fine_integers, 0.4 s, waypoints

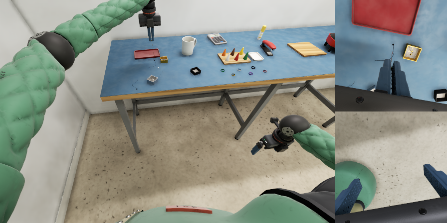R 368 -525 721, 0 0 -100, 0 -100 0, 110. L 994 -46 1005, 0 0 -100, 0 -100 0, 4. Camera 136 -17 1391, 63 -9 -78, -14 -99 0
36849,-52499,72095,-31399,-8,39,11000,99429,-4621,100480,31405,-19,-31,423

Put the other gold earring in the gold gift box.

36830,-52490,72105,-31408,-6,17,11000,98835,-10223,100477,31396,-27,14,22
